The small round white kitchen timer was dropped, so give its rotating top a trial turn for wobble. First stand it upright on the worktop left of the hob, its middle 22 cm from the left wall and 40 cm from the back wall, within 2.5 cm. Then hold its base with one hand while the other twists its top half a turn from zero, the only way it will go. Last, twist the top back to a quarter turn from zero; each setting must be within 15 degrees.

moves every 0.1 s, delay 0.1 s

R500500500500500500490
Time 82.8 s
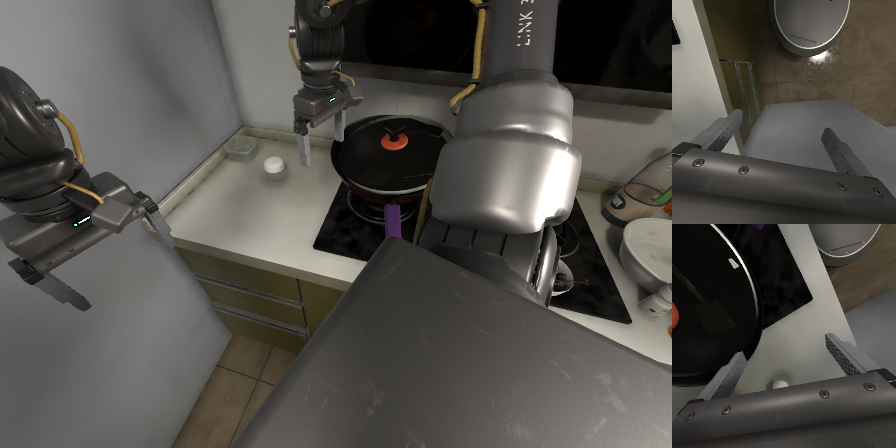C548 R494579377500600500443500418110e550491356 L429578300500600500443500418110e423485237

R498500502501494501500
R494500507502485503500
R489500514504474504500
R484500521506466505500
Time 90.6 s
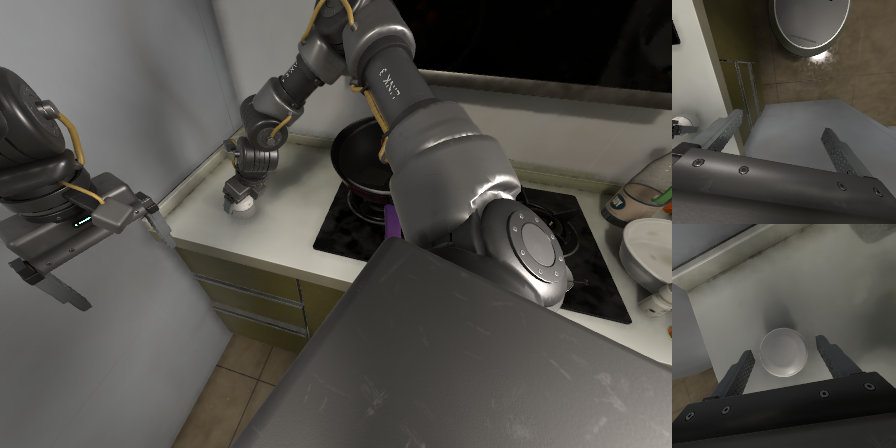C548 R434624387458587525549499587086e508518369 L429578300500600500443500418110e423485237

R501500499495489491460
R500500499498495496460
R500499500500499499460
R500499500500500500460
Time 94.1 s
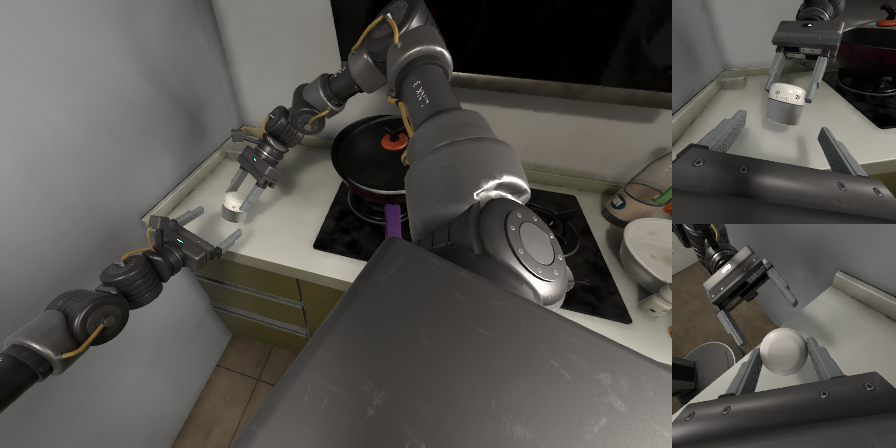C548 R438612372441566453435495576061e528528376 L431615360538522590586525457100e393580238

L509504519
L513507528
L513507530
L511506524
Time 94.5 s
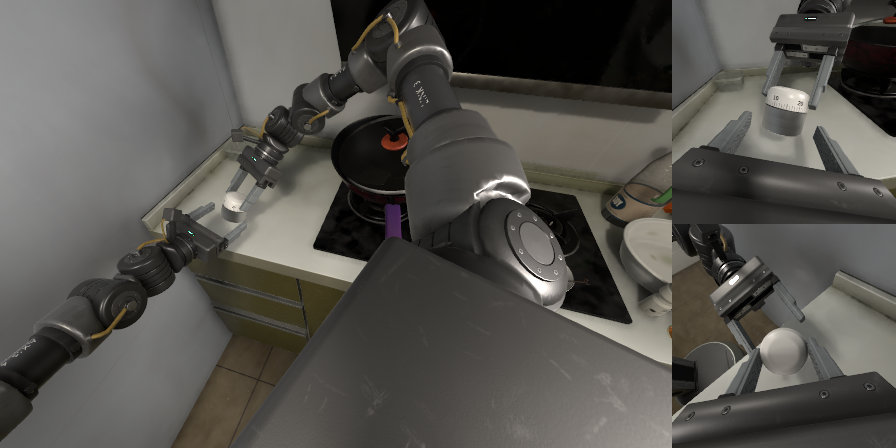C548 R438612372441566453435495576061e528528376 L435617368539522589586525456086e400581244

L507504516
R500499499
L501500502
hold
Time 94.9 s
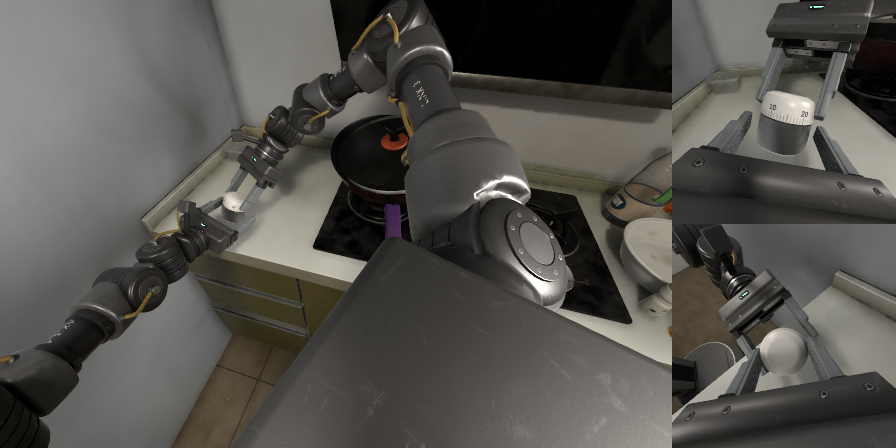C548 R438612372441566453435495576061e528528376 L437619374538522590586525457086e410582251

L500500500500500500460
L500500500500500500460
L500499499500500500460
L500499499500500500460
R500499500500500501500 L500499499500500500460
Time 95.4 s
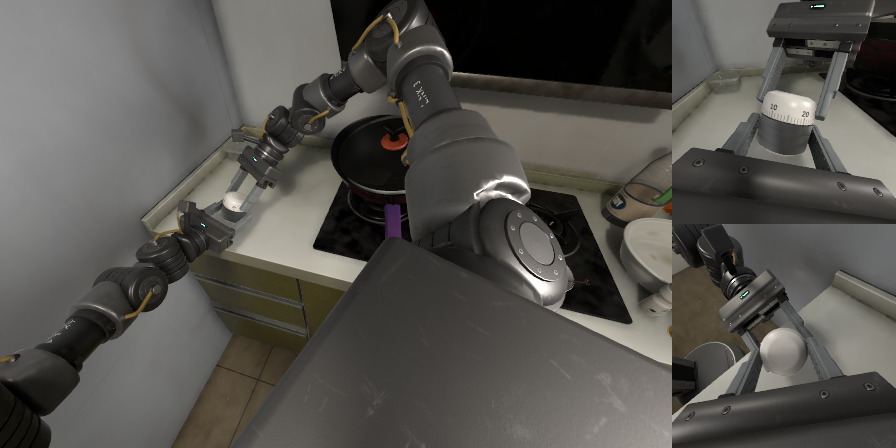C548 R438612372441566453435495576061e528528376 L437619374538523590587525457061e410582251

L500500500500500500490
L500500500500500500490
L500499499500500500490
L500499499
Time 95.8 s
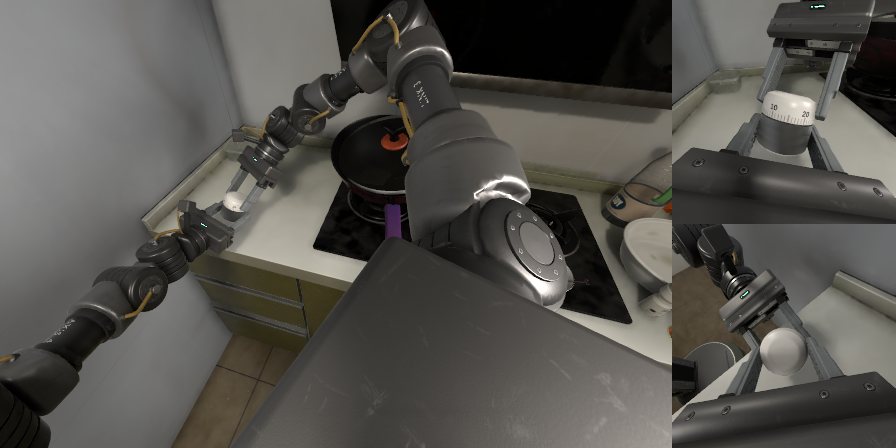C548 R438612372441565453435495576061e528528376 L437619374538523590586526457061e410582251

hold
hold
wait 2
R500500500496508498500
R499500500492518495500
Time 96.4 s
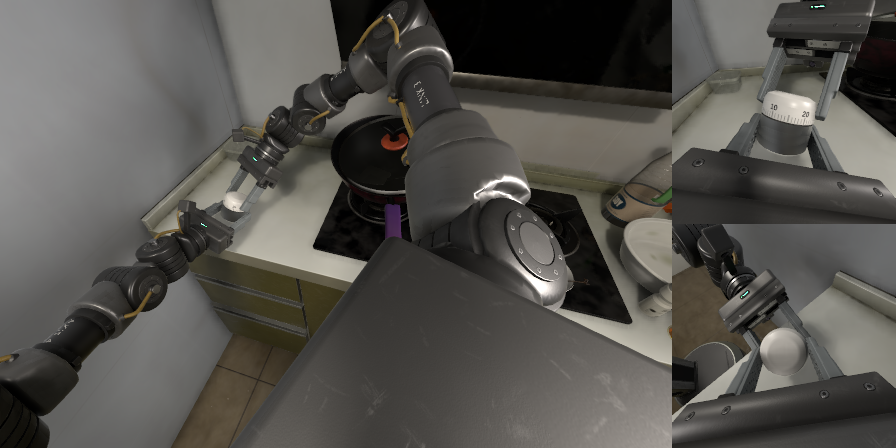C548 R438612372441565453435495576061e529528376 L437619374538523590586526457061e410582251

R499499500488527491500
R500499500485533489500
R500500501484536489500e514496499
R500500501484536489500
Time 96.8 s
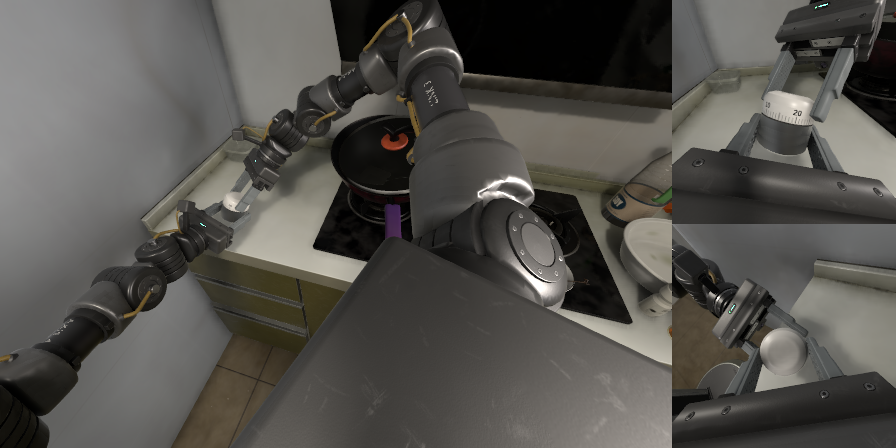C548 R438612372434566464462513592061e534528376 L437619374539523589586525456061e410582251

R499500501484536489500
R500500501483536488500
R500500501483536489500
R500500501483536489500
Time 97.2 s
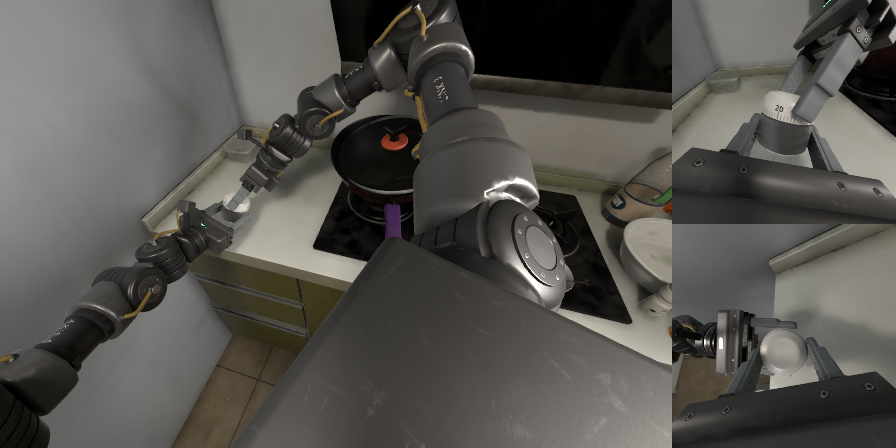C548 R438612372432571482513536593061e537526375 L437619374539523589586525456061e410582251

R500500501484536489500
R500500501484536488500
R499501500483536488500
R500501500483536488500
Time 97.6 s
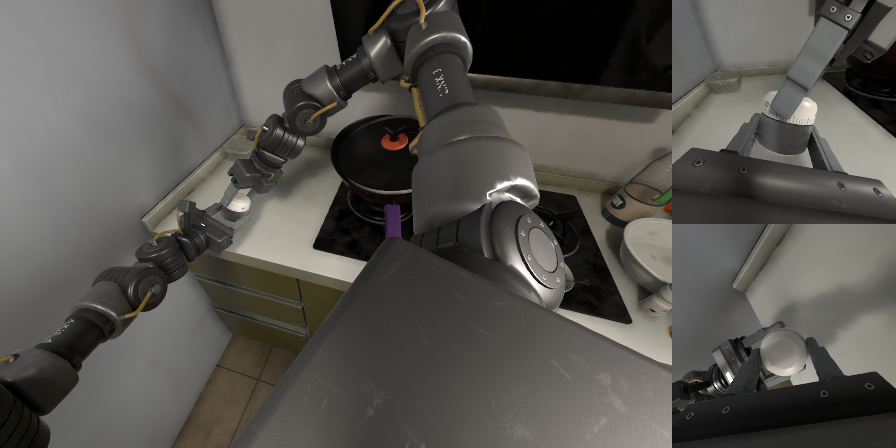C548 R438612373438579498559548565061e533521374 L438619374539523589586525456061e410582251

R500500500483536488500
R500500500484536488500
R500500500484536488500
R500501500484537488500
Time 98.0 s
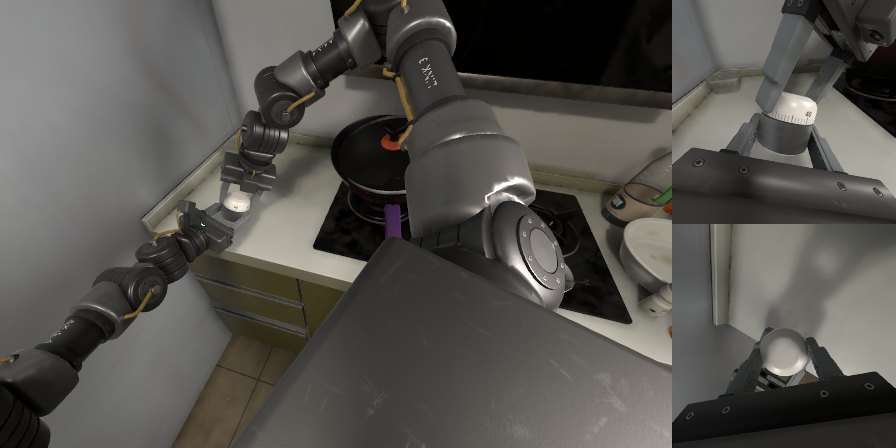C548 R439612373453588505587546517061e523516371 L437619374539522590586525456061e410582251

R500501500484537488500e474499495
R501501500484536488500
R501501500484536488500
R501500500484536488500
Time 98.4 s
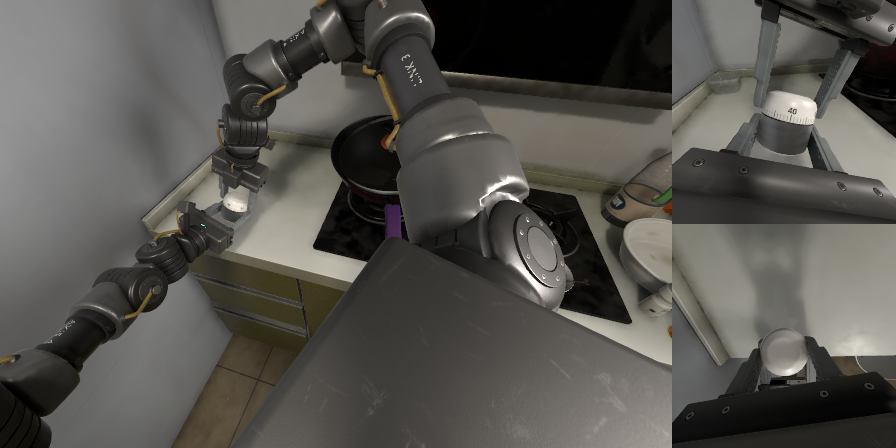C548 R439612373470595503589529464061e514514369 L438619374539522590586525456061e410582251

R500500499487531490500
R500500499491523492500e486506498
R500500499495514495500
hold
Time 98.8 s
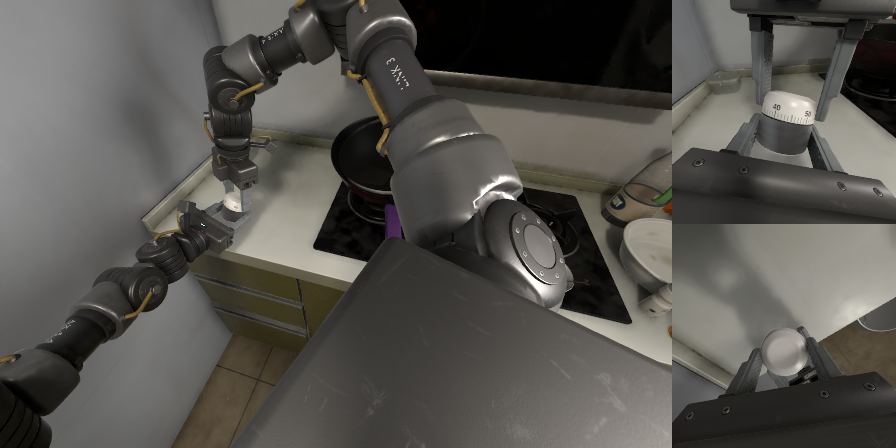C548 R439612373483598494569508428061e507515368 L438619374539522589586525456061e410582251

R500500500
hold
hold
R500500500504493502500
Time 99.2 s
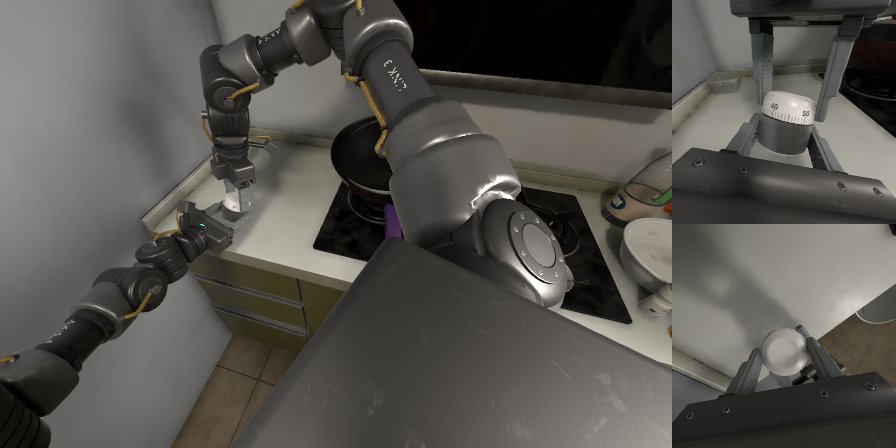C548 R439612373484598493565505424061e506516368 L437619374539522589586525456061e410582251

R500500500508485505500
R500500500512476508500
R500500500514471509500
R500500500516468510500
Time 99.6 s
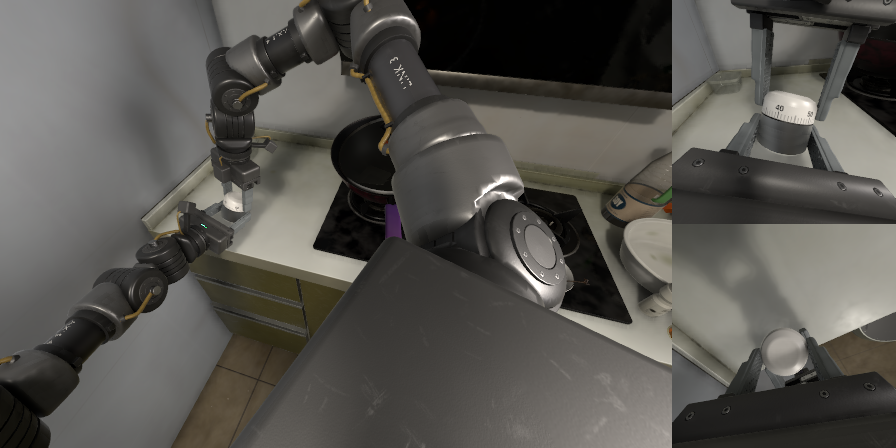C548 R439612373477597499580518442061e509515368 L437619374538522590586526457061e410582251

R499500501516467510500
R499500500516467510500
R499499500515468510500e523507507
R500499500515468510500
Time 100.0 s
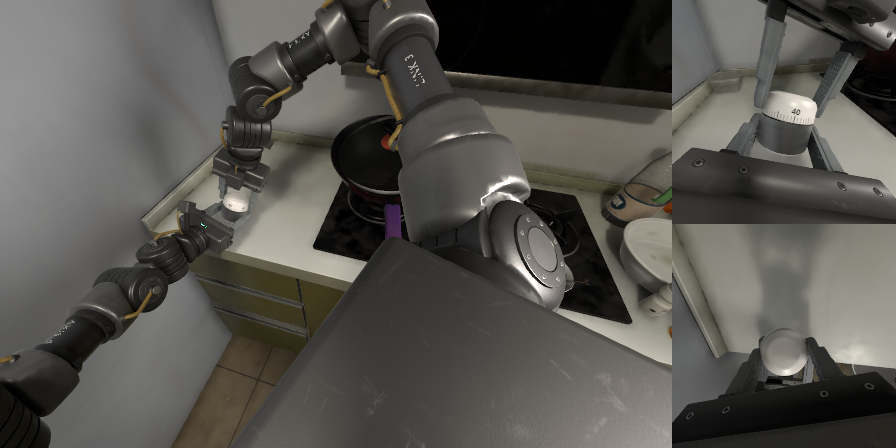C548 R439612373462592506592538487061e517514370 L437619374538522590587525457061e410582251

R500500500515467510500
R500500499516467510500
R499500499515468510500
R499500499513473508500
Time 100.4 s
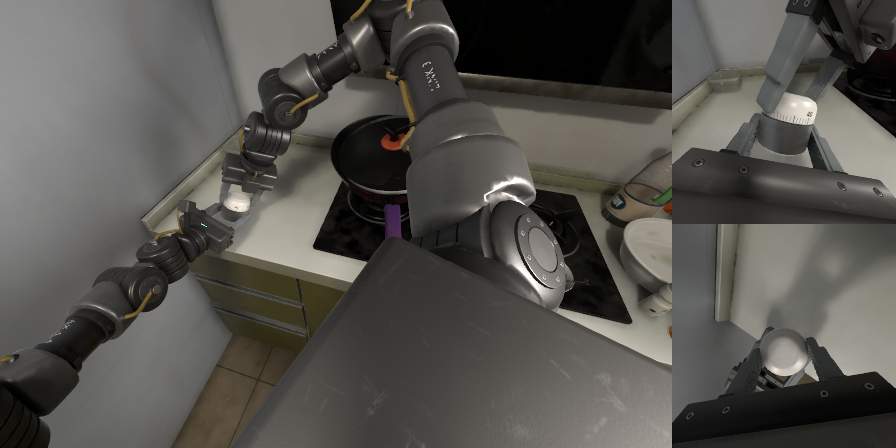C548 R438612373447585504580549535061e527518373 L437619374538523590587525457061e410582251

R500500499510479506500
R500500499506487503500
hold
hold
